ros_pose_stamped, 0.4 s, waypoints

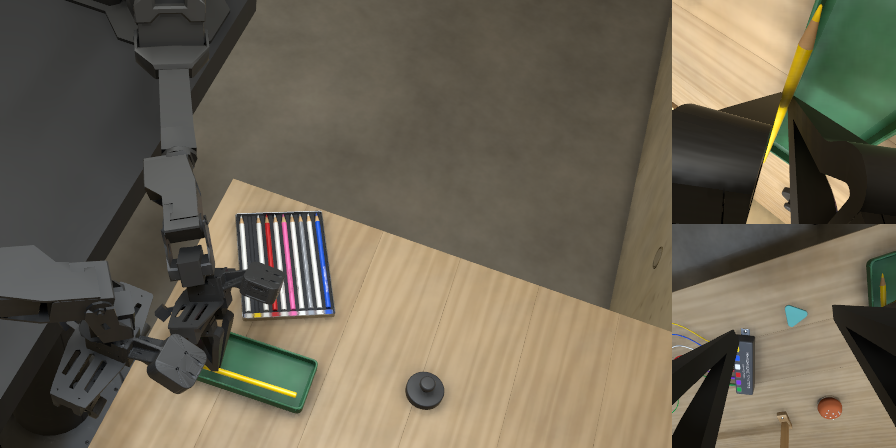R 337 -270 192, -2 -3 -100, 3 100 -3, 66. L 414 -129 48, 39 -38 -84, -3 90 -43, 6. Camera 640 -673 1212, -11 57 -81, 94 33 11
right_pose: {position: {x: 0.3375, y: -0.2705, z: 0.1917}, orientation: {x: -0.013, y: -1.000, z: 0.014, w: 0.011}}
right_gripper: {position: 0.0660}
left_pose: {position: {x: 0.4137, y: -0.1295, z: 0.0477}, orientation: {x: -0.060, y: 0.957, z: -0.212, w: 0.189}}
left_gripper: {position: 0.0062}

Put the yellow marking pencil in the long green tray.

left_pose: {position: {x: 0.4127, y: -0.1266, z: 0.0324}, orientation: {x: -0.059, y: 0.960, z: -0.201, w: 0.186}}
left_gripper: {position: 0.0030}
